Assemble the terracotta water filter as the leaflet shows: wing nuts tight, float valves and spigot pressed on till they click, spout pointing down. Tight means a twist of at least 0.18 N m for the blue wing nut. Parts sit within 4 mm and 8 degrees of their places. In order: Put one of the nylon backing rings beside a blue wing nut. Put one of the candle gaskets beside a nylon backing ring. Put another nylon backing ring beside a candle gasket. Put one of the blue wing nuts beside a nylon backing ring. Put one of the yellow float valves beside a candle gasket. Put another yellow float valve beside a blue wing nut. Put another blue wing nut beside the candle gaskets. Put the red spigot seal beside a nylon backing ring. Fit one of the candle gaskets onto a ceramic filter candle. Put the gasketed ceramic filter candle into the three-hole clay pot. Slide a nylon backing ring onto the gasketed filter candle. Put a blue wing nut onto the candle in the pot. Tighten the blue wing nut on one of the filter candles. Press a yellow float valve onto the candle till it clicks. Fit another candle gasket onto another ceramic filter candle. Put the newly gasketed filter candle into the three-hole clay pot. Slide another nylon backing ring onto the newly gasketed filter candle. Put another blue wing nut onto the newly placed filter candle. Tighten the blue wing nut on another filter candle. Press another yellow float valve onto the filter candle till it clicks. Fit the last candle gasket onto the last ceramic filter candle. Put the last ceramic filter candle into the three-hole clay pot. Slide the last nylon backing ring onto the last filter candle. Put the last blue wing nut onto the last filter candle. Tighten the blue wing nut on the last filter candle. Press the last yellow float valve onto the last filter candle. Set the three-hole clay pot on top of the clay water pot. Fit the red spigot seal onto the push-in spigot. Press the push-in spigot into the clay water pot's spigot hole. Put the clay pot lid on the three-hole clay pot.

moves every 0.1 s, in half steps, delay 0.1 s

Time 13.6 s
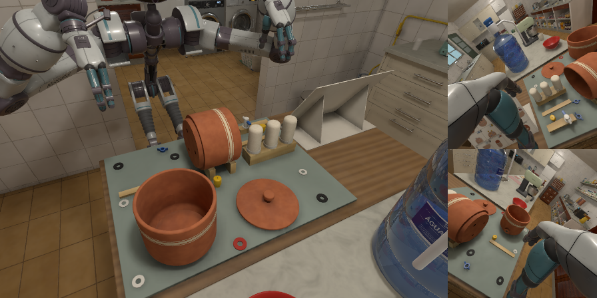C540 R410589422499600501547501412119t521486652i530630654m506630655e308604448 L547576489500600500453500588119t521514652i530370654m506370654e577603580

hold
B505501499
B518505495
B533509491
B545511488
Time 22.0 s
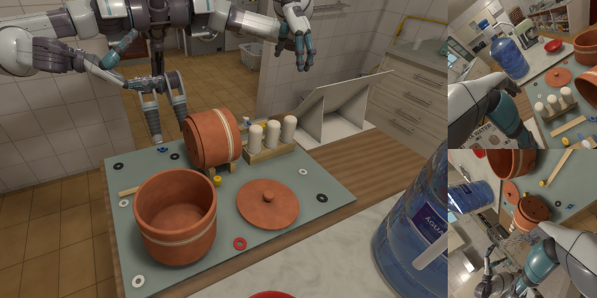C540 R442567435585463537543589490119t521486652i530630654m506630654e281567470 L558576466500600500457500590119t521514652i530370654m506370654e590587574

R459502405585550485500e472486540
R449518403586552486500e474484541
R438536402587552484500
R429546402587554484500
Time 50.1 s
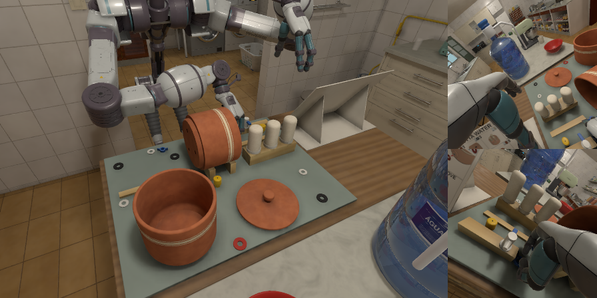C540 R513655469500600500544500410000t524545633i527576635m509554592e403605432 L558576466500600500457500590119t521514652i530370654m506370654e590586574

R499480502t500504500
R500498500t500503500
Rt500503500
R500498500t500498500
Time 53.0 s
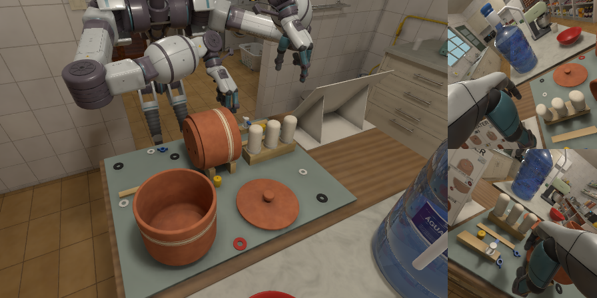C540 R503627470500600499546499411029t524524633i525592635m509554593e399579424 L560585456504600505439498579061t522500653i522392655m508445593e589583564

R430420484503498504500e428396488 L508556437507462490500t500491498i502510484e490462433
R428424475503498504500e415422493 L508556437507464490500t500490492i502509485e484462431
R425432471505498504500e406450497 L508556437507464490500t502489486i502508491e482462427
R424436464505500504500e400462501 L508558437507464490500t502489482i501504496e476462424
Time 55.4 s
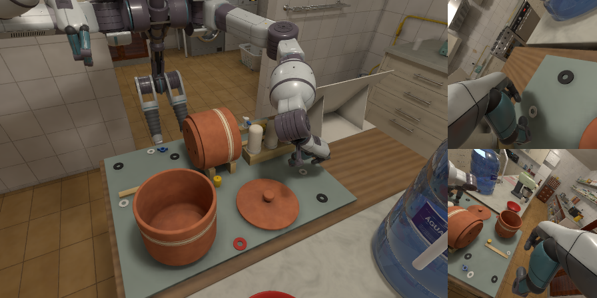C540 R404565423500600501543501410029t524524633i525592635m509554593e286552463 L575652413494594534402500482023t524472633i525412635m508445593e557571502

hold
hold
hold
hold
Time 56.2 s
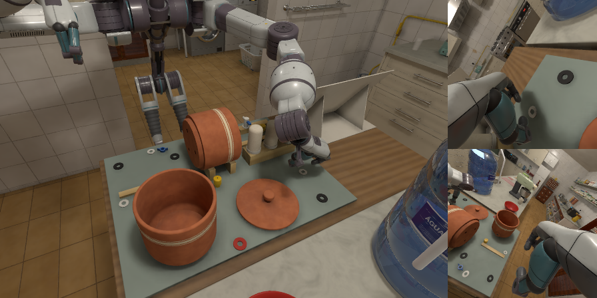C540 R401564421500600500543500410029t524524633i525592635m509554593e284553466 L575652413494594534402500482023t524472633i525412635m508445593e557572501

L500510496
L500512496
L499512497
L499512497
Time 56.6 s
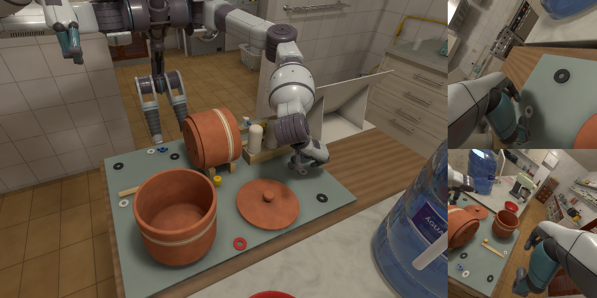C540 R401564421500600500543500410029t524524633i525592635m509554593e284553466 L575655412494594534402500482023t524472633i525412635m508445593e556573500

L499512497
L499512497
L500510500
L500508500
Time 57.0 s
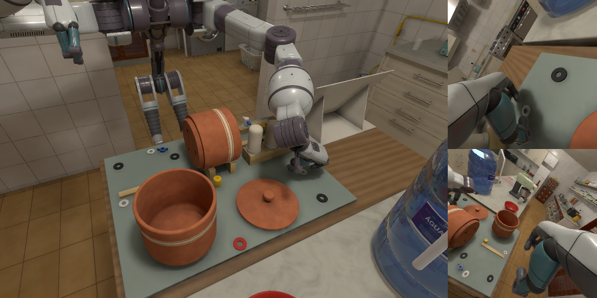C540 R401564421500600500543500410029t524524633i525592635m509554593e284553466 L575657412494594534402500482023t524472633i525412635m508445593e555575500

L500510500
L500510500
L500508500
L500506500
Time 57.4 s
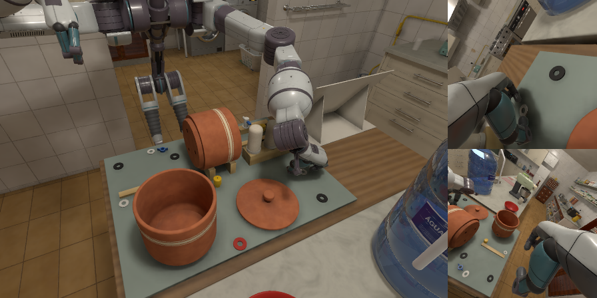C540 R401564421500600500543500410029t524524633i525592635m509554593e284553466 L575659412494594534402500482023t524472633i525412635m508445593e555576500

hold
L500504500
L500504500
L500506500
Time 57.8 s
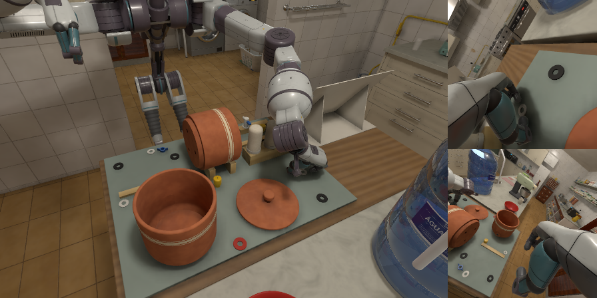C540 R401564421500600500543500410029t524524633i525592635m509554593e284553466 L575660412494594534402500482023t524472633i525412635m508445593e554577500

L500500500
Li500500501
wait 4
Lt500499500i500501500
Lt500496500i500504500
Lt500495500i500505500
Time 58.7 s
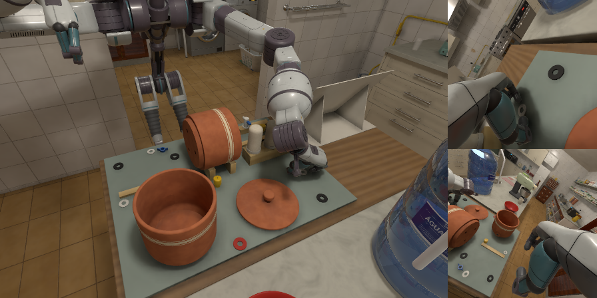C540 R401564421500600500543500410029t524524633i525592635m509554593e284553466 L575660412494594534402500482023t524472633i525412635m508445593e554577500

Li500505500
Lt500497500i500505500
Li501505500
Lt500498500i501505500
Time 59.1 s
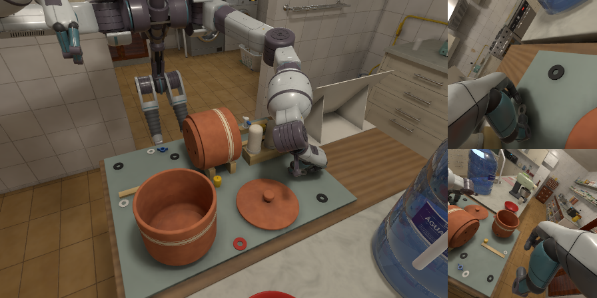C540 R401564421500600500543500410029t524524633i525592635m509554593e284553466 L575660412494594534402500482015t524467633i526418635m508445593e554577500

Lt500498500i501505500
Lt500497500i500505501
Lt500500499i500501500
Lt500498498i500502498m500500497
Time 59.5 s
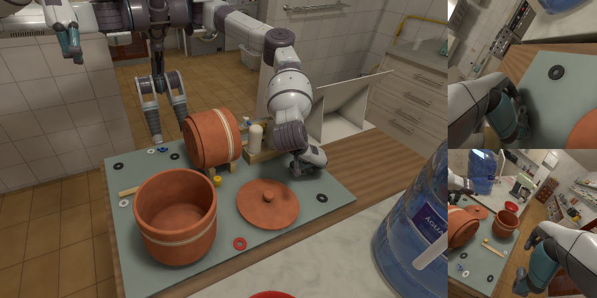C540 R401564421500600500543500410029t524524633i525592635m509554593e284553466 L575660412494594533402500482012t524466634i526422636m508445593e554577500

Lt500497498m500501496
Lt500496499i500504499
L500502500m500500496
Li501505499m500500496
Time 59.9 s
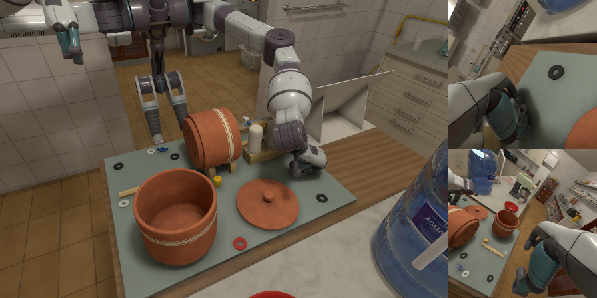C540 R401564421500600500543500410029t524524633i525592635m509554593e284553466 L575660412494594534402500482011t524465633i526422635m508446590e554577500

L499504502m500500496
Lm500500496
hold
L500504500m500500497
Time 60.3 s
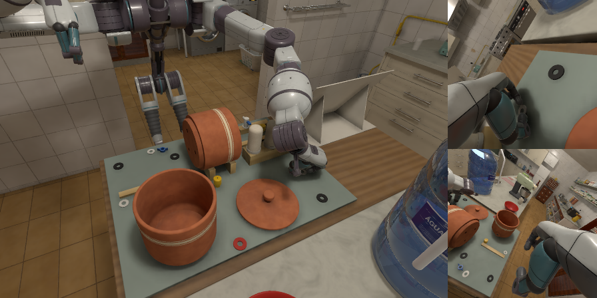C540 R401564421500600500543500410029t524524633i525592635m509554593e284553466 L575660412494594533402500482011t524465634i526422635m508446585e554577500

Lm500499497
hold
hold
L500496500
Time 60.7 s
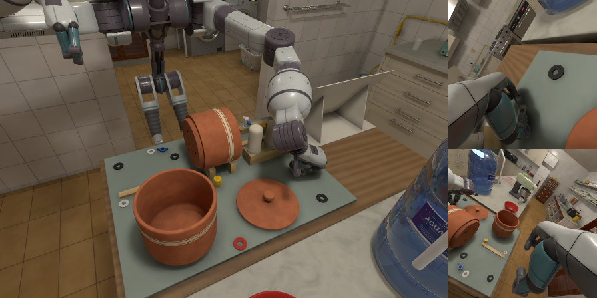C540 R401564421500600500543500410029t524524633i525592635m509554593e284553466 L575660412494594533402500482012t524465634i526422635m508445581e554577500

L500486500
L500468500
L498450499t500496499i500503499
L476438491500506500500i500502500
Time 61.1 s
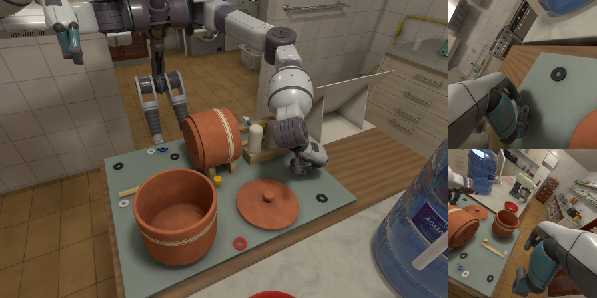C540 R401564421500600500543500410029t524524633i525592635m509554593e284553466 L575656412494594533402500482007t524462633i527426634m508445581e555575500

L453444482501512503500t500500501i500500502m500501512
L461466484t500497501i500503502
L486490493502504501500t500496501i500504501e494488493
Lt500495500i500505500
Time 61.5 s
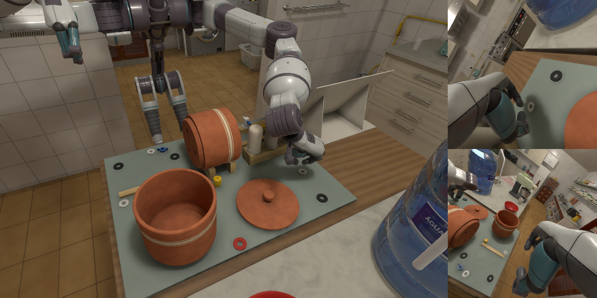C540 R401564421500600500543500410029t524524633i525592635m509554593e284553466 L568646409495594534401499487003t524460633i527428636m509446591e555570500

Lt500495500i501506500
Lt500495500
hold
Lt500496500
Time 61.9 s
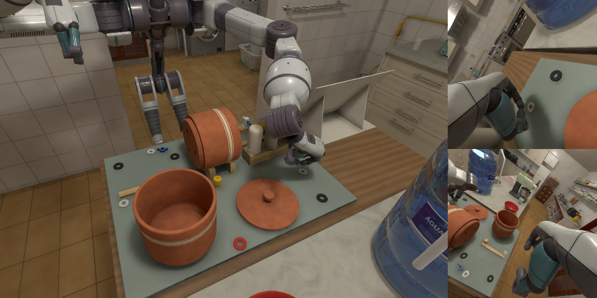C540 R401564421500600500543500410029t524524633i525592635m509554593e284553466 L568647409495594534401499488000t524454634i528434636m509446593e555570499

L500494500t500501500i499494500
L500484500t500505499i499490499
L500476500t500509499i498488499
L500474500t500511500i498488500
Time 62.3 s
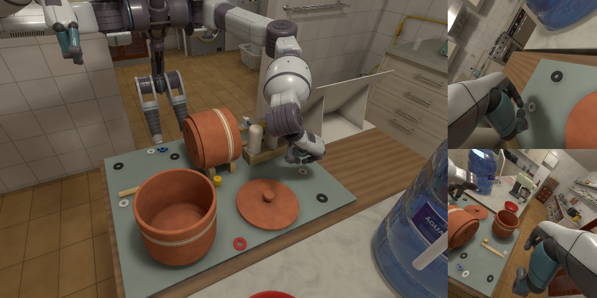C540 R401564421500600500543500410029t524524633i525592635m509554593e284553466 L568645409495594534401499488000t524455633i527428635m509446593e555569499

L500480500t500512500i498489500
Lt500511500i499489500
Lt500511501i499491499
Lt500507501i499494500
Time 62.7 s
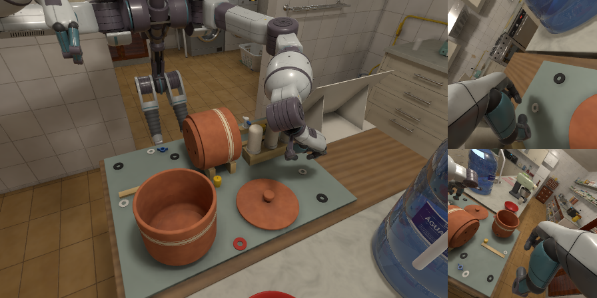C540 R401564421500600500543500410029t524524633i525592635m509554593e284553466 L568641409495594534401499488019t524469633i525414635m508446593e556567500

Lt500504500
L505502494498500499500i500498500
L514504476489502499500t500502500i500498500
L526506455481504498500
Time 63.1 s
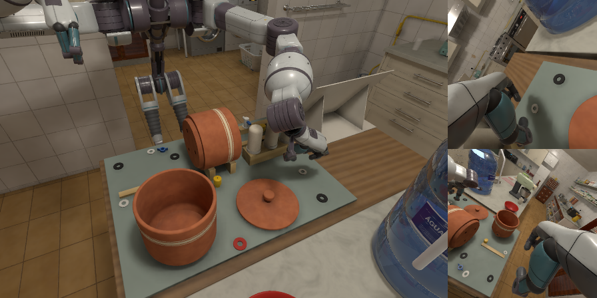C540 R401564421500600500543500410029t524524633i525592635m509554593e284553466 L569642408495594533401499488027t524474633i525409635m509446593e556567500

L539510437475506497500t500501500e491502491
L545512424469506496500e487504490
L548512419465506494500e488510492
L544514426467506495500e490516493
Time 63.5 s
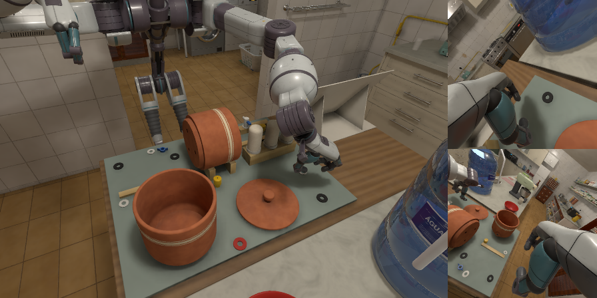C540 R401564421500600500543500410029t524524633i525592635m509554593e284553466 L577644394498599516400499491029t524476633i525408635m509446593e553568497

L534524443475506497500e490520493
L522528462481504498500
L510534483
L504530495
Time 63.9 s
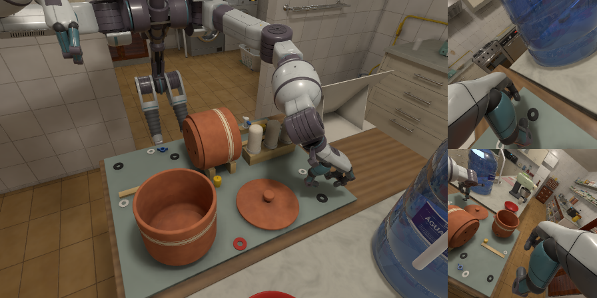C540 R401564421500600500543500410029t524524633i525592635m509554593e284553466 L583649383499600501400499495028t524476633i525408635m509446593e550572495

L501516498
hold
hold
hold
L500502500
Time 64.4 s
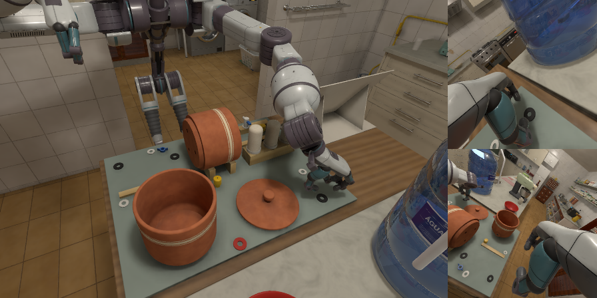C540 R401564421500600500543500410029t524524633i525592635m509554593e284553466 L583652383500600500400500495028t524476633i525408635m509446593e550574495

L500506500
L499510497
L499512497
L497510496
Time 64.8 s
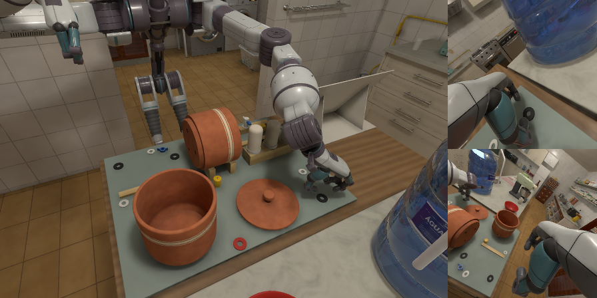C540 R401564421500600500543500410029t524524633i525592635m509554593e284553466 L583653383500600500400500495028t524476633i525408635m509446593e549575495

L497510496
L497510496
L499510497
L501510498
